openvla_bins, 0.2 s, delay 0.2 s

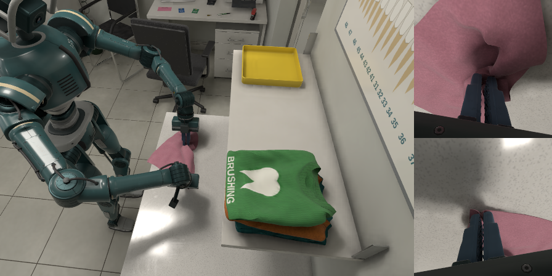R -82 181 968, 2 31 95, -100 -6 4, 4. L -92 22 1101, -3 84 54, 100 6 -5, 6. Base. Camera 1813, 0 -62 -78

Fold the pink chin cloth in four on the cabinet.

128 128 128 128 128 128 0 127 125 126 128 128 128 47 128 128 128
